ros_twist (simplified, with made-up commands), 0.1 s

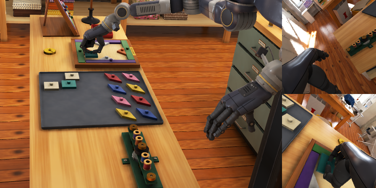R 554 -573 35, 6 -1 -100, 99 -15 6, 3, tips 18 34 106, 19 58 108, 7 44 65, -10 42 59, -22 41 53. L 335 347 251, 0 0 -100, -100 0 0, 96, tips 15 12 123, 21 -106 124, 4 -106 125, -13 -107 122, -28 -104 102. Base. Camera 812 1149 827, -25 -84 -49, -97 23 10

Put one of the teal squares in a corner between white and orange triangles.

right_twist: {linear: {x: -0.006, y: -0.002, z: -0.030}, angular: {x: 0.02, y: -0.04, z: -0.04}}
right_gripper: {position: 0.000}
right_thumb: {thumb_x: 0.000, thumb_y: 0.000, thumb_z: 0.000}
right_index: {index_x: 0.000, index_y: 0.000, index_z: 0.000}
right_middle: {middle_x: 0.000, middle_y: 0.000, middle_z: 0.000}
right_ring: {ring_x: 0.000, ring_y: 0.000, ring_z: 0.000}
right_little: {little_x: 0.000, little_y: 0.000, little_z: 0.000}
left_twist: {linear: {x: 0.000, y: 0.000, z: 0.000}, angular: {x: 0.00, y: 0.00, z: 0.00}}
left_gripper: {position: 0.096}
left_thumb: {thumb_x: 0.000, thumb_y: 0.000, thumb_z: 0.000}
left_index: {index_x: 0.000, index_y: 0.000, index_z: 0.000}
left_middle: {middle_x: 0.000, middle_y: 0.000, middle_z: 0.000}
left_ring: {ring_x: 0.000, ring_y: 0.000, ring_z: 0.000}
left_little: {little_x: 0.000, little_y: 0.000, little_z: 0.000}
cmd_vel: {linear: {x: 0.000, y: 0.000}, angular: {z: 0.00}}
